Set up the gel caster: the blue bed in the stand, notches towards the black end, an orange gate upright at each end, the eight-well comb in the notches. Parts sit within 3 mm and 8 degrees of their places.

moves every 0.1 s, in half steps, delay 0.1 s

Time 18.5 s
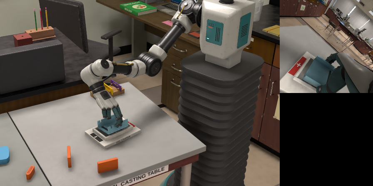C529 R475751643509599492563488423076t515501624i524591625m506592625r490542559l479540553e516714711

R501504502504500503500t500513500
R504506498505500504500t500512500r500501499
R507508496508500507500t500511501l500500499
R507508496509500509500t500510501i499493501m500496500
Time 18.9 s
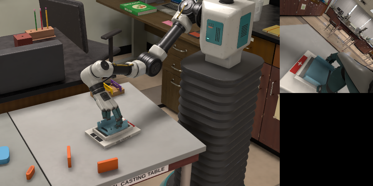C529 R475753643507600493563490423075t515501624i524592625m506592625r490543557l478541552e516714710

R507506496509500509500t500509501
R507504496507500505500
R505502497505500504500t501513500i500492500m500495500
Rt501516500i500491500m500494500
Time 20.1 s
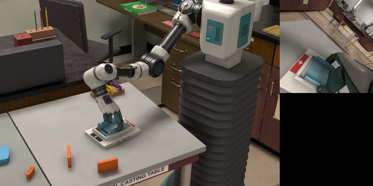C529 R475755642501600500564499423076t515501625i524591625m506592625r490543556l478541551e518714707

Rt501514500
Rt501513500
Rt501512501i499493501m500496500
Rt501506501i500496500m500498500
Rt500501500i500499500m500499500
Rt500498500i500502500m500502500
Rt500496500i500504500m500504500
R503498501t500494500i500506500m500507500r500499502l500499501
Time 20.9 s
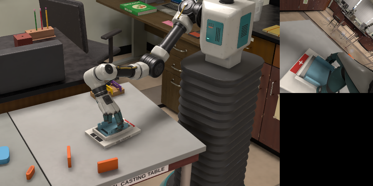C529 R476755643501600500564499423078t515499624i524592625m506593625r490543556l478541551e519714707

Ri500506500m500506500r500497504l501497503
Rt500498500m500505500r500499503l501498505
Rm500501500r500497504
R504490498r500498504
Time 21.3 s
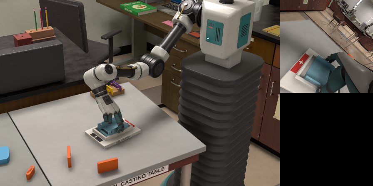C529 R475755643501600500564499423091t515494624i524600625m506600625r490541560l479539554e519714707

R504482500l500501503
R503474501l500500504
R503470501r500500502
R503472501
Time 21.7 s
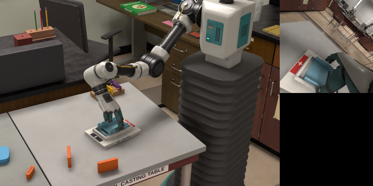C529 R476753643501600500564499423090t515494624i524600625m506600625r490539563l478539558e519714707

R503476501
R503484501r500501501
hold
Rr500501501
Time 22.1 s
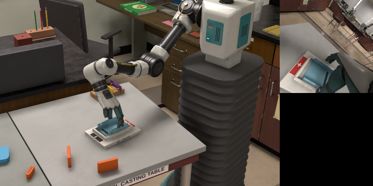C529 R476749643501600500564499423090t515494624i524600625m506600625r490540565l478539560e518713707

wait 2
B501500504
B506502515
B512506531
B518509547
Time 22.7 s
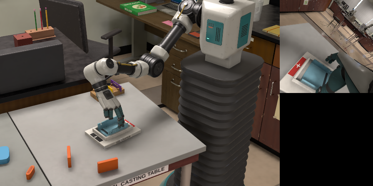C529 R476749642501600500564499423090t515494624i524600625m506600625r490540566l478539560e518713705

B522511560
B525512567
B526513569
B525513569
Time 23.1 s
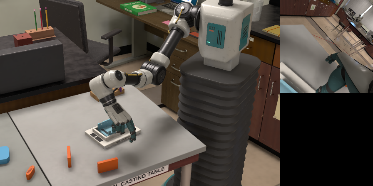C529 R490749611501600501576499436090t515494624i524600625m506600625r490540566l478539560e520713681

B523512562
B520510553
B515507540
B508504524
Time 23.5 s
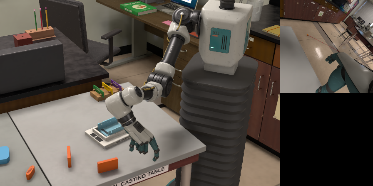C529 R510749581501600501587499451090t515494624i524600625m506600625r490540566l478539560e527713656

hold
hold
R502496504499500498500
hold
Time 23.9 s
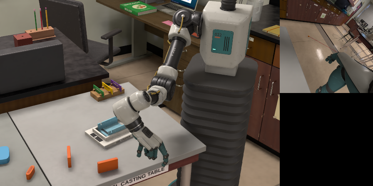C529 R516748575501600501589499455090t515494624i524600625m506600625r490540566l478539560e529714651

hold
R505498497
hold
hold
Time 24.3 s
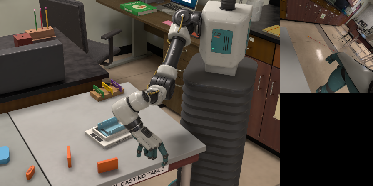C529 R516749575502600501589499455090t515494624i524600625m506600625r490540566l478539560e529713651

hold
hold
hold
R500480500t500510500i500490500m500491500
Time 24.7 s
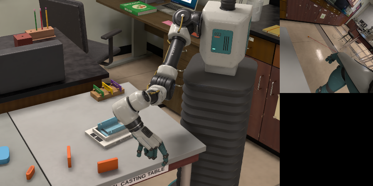C529 R516749575502600501589499455090t515494624i524600625m506600625r490540566l478539560e529713651

R494462501500504500500t500512500i500488500m500488500
R472450503500514500500t500511500i500488500m500488500
R452454507501524502500t500511500i500489500m500488500
R432468508499532503500t500512500i500488500m500488500
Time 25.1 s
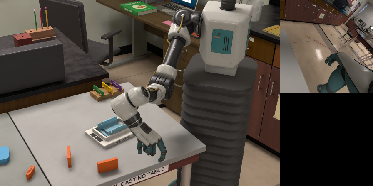C529 R514743575502600501587499451068t515505624i524588625m506589625r490540566l478539560e527712651

R427486507498536501500t500511500i500488500m500488500
R421496508500540500500t500510500i500488500m500488500
R422496507501540502500t500509500i500495500m500495500
R422496507501538502500t500504500i500495500m500495500
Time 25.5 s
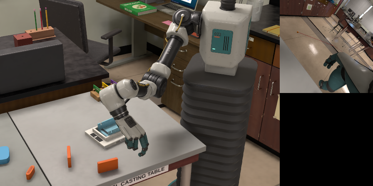C529 R498740577502600500573499432041t515518625i524574626m506574626r490540566l478539560e518712655

R422498507499538503500t500503500
R427504507499536503500m500498499
R434512508499534503500t501507499i500496499m500496499r500500499l501500499
R451526505501526502500t500502500i500498500m500498500r499500500l501500500
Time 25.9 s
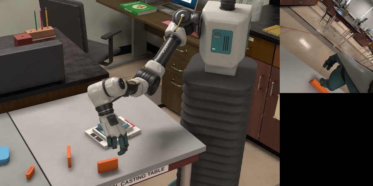C529 R482740578500600500553500415032t515523625i524569626m506570625r490540566l478539560e512711660

R468538503500516500500i500501500m500500501
R486536503500508500500i500502500r500500501
R495524503m500501500
R501510502
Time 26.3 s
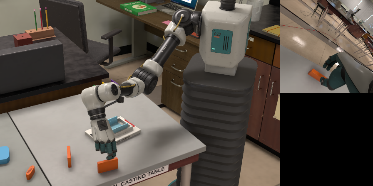C529 R475747579501600501541500409028t515525625i524569625m506568626r490540566l479539560e509711662

hold
hold
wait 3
R503494501
hold
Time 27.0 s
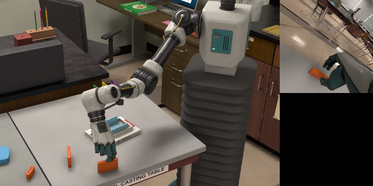C529 R474749579500600500541500409029t515525625i524569625m506569625r490540566l479539560e510712662

R503494501
hold
hold
R502506504
R500518504498500501500
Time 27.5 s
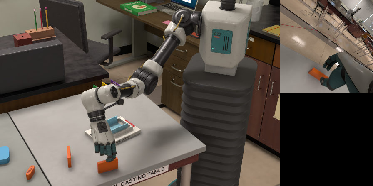C529 R474749579500600500541500409029t515525625i524569625m506569625r490540566l479539560e510711662

R499526503
R501524502
R503520501
R503516501
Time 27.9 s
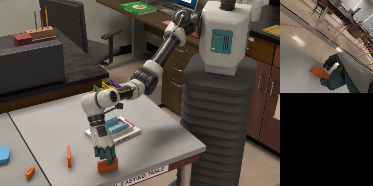C529 R474754579500600500541500409029t515525625i524569625m506569625r490540566l479539560e510712662

R503510501
R504506503
hold
hold
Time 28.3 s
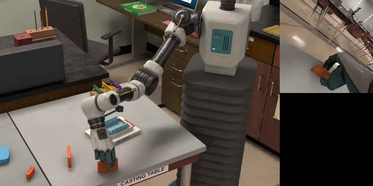C529 R474757579500600500541500409029t515525625i524569625m506569625r490540566l479539560e510713662

hold
Rt500511500i500489500m500489500
hold
Rt500506500i500490500m500495500
Rt500503500i500498500m500499500
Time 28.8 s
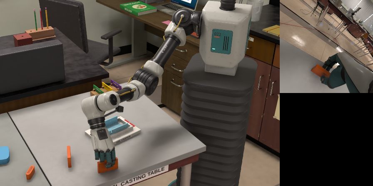C529 R474757579500600500541500409014t515532625i524561625m506561626r490540566l479539560e510713662

Rt501505498i499499499m500497498r500500499l500500499
Rt501511496i499497498m500494497r500500497l500500498
Rt501514495i499494498m500493497l500500497
Rr500500497
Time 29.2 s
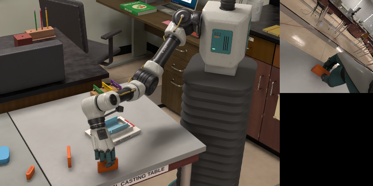C529 R474757579500600500541500409009t515535624i523560625m506559625r490540565l479539559e510713662

Rr500500497l501501497
Rr500500497
Rr500500497l501501498
Rr500500497l500500498
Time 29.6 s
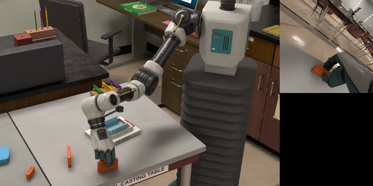C529 R474757579500600500541500409008t515536624i524559625m506559625r490540561l479540555e510713662

hold
R503494501r500501497l500500498
R503482501
R503468501
R502448504501502502500r499501499l500501499
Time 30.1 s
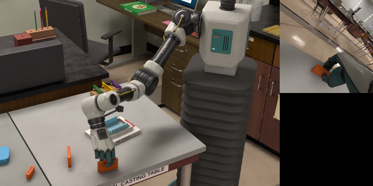C529 R474756579500600500541500409008t515536624i524559625m506559625r491541557l479540553e510713662

R500434509501504502500
R496426522498514501500
R494434539498526501500i499494498r500502499l500501499
R491458552499534503500
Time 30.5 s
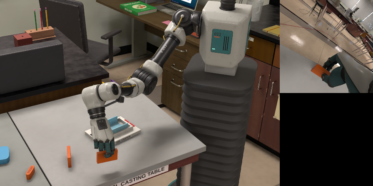C529 R473744581499600499537500407008t515536624i524559625m506559625r490541557l478541552e509713664

R491480557499538503500
R491494557498540501500
R490496555498538501500
R490496555499538503500
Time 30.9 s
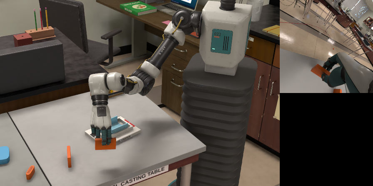C529 R471739591498600499512499401008t515536624i524559625m506559625r490543556l478542551e507721678

R490498555501538502500
R490498555501538502500
R489496556500538504500
R491496557500538504500
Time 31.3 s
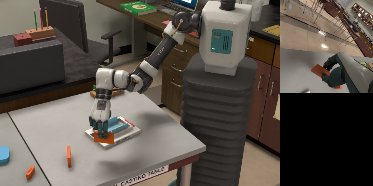C529 R469739602496600499486499401008t515536624i524559625m506559625r490543556l478542551e505725691

R491496557501538502500
R490496555501538502500
R489496553502538504500
R490496555502540504500
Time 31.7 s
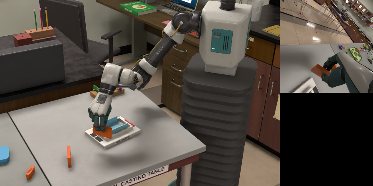C529 R467739614494600501460498408008t515536624i524559625m506559625r490543556l478542551e504727703

R490496555502540504500
R489498553501536502500
R491498548501532502500
R492498540501528502500
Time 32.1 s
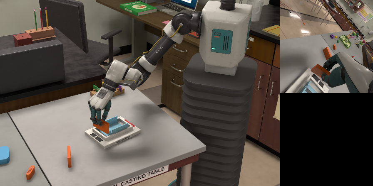C529 R464739625492600503437497422008t515536624i524559625m506559625r490543556l478542551e503727712

R495496530501524502500
R499502519501516502500
R500506509
R502504504503502501500
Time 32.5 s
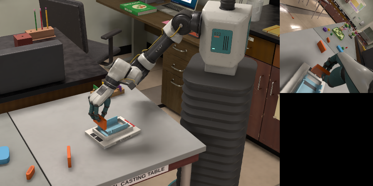C529 R463739631492600504425497434008t515536624i524559625m506559625r490543556l478542551e502726716

hold
hold
R502498499
hold
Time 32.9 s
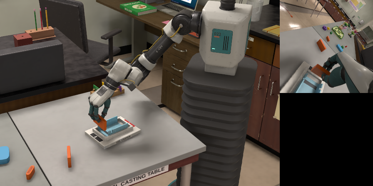C529 R463740632492600506424497435008t515536624i524559625m506559625r490543556l478542551e503727716

R505504502498500501500
R509518504
R511528508
R510528506
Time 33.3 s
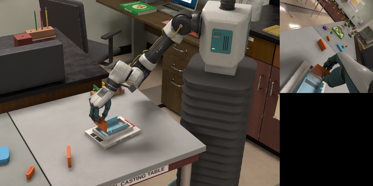C529 R464743632492600505424497435008t515536624i524559625m506559625r490543556l478542551e504727718

R507518505
R505510502
R504504498
R504504498501500502500
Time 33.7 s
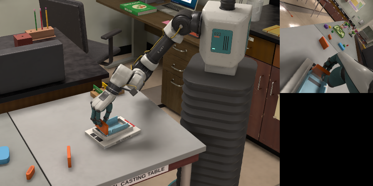C529 R464747633492600505424497435008t515536624i524559625m506559625r490543556l478542551e506729720

R504504498t501511497
R504504498
R504504498
R506504495
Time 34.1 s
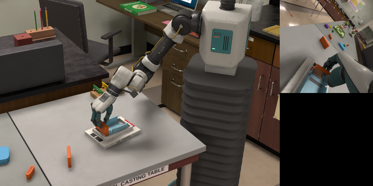C529 R465749633491599505424496435008t515535624i524559625m506559625r490543556l478542551e508730719

R506504495
R504506498496500497500
R499508503493500495500
R497510506491500491500
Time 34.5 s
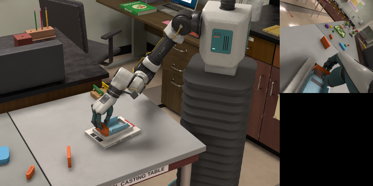C529 R465750632492600504424496435008t515535624i524559625m506559625r490543556l478542551e510731718

R497508506491500491500
R497506504492500493500
R499504503493500495500
hold
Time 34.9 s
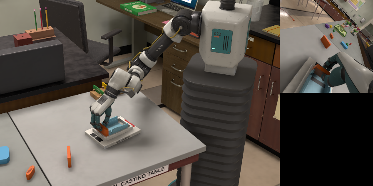C529 R464753633497600498424496435008t515535624i524559625m506559625r490543556l478542551e504726726

hold
R502498499
hold
Rt501508497i499495498m500496498
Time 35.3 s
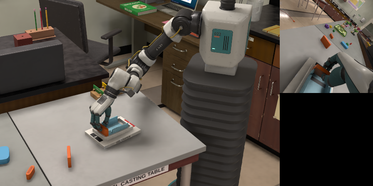C529 R464753633498600496424496435008t515535624i524559625m506559625r490543556l478542551e503725727

R502496499t500503499i500498499m500499499
Rt500499500i500501500m500501500
R502494499t500497500i500504500m500503500
Rt500495500i500505500m500505500
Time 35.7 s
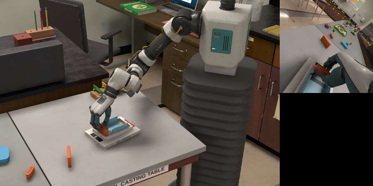C529 R464753633498600497424496435010t515534624i524560625m507560625r490543556l478542551e503725727

R502496499t500490500i500509500m500509500r500498504l500498504
Rt500492500r500499503l500499503
Rt500495500r500498507l501498506
Rr500500504l500500503
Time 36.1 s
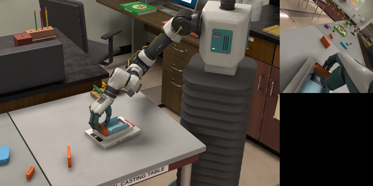C529 R464752633498600497424496435028t515525624i524568625m507568625r490542559l478541554e503725727

Rr500500504l500500503
R501498497r500500502l500500502
Rr500500502
hold
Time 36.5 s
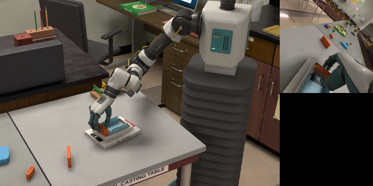C529 R464752633498600497424496435029t515525624i524569625m507569625r490541564l478540558e503725727

Rr500500502l501500501
Rr500499501
Rr500499501
R504490498l500499501
R504478498
R500460496
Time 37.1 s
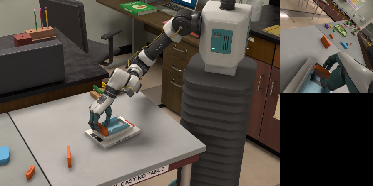C529 R464752633498600497424496435029t515525624i524569625m507569625r490540566l479540559e503725727

R494442489501504502500
R480440470501512502500
R463456443502520499500
R451474420502528499500
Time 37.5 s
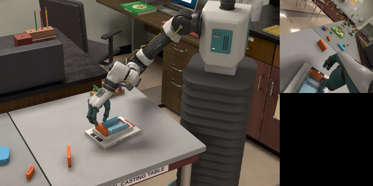C529 R462743631497600497422496438029t515525624i524569625m507569625r490540566l479539560e500723722

R445488407504532498500
R443496404504534498500
R441498404502534499500
R442500411501534502500
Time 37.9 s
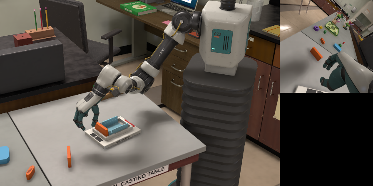C529 R450740614499600499411499455029t515525624i524569625m507569625r490540566l479539560e508727689

R448504421501530502500
R455510431501528502500
R465522446500522500500
R475536461500516500500
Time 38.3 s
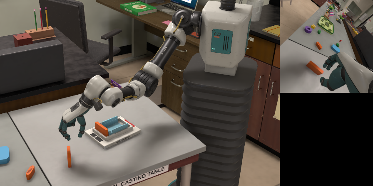C529 R439741598500600500403500475029t515525624i524569625m507569625r490540566l479539560e511715665

R487538480
R496530493499504503500
R500516500
hold
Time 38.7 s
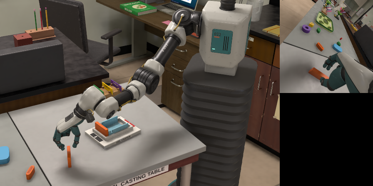C529 R435748592500600500402500482029t515525624i524569625m507569625r490540566l479539560e511709658

hold
hold
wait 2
R503496505
hold
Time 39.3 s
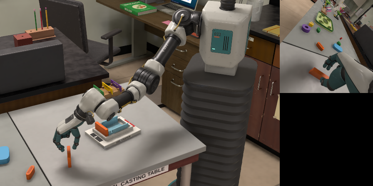C529 R435749592500600500401500483029t515525624i524569625m507569625r490540566l479539560e512709658

hold
hold
R501506502
R502516504
R502522504
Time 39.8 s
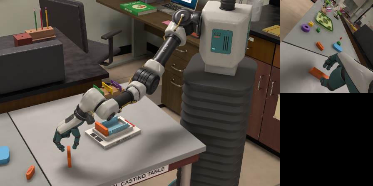C529 R435750592500600500402500483029t515525624i524569625m507569625r490540566l479539560e511710658

R504522503
R503516501
R503514501
R503508501
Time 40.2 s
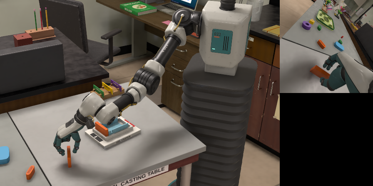C529 R435755593500600500401500483029t515525624i524569625m507569625r490540566l479539560e512710659

R504504503
R504500503
hold
hold
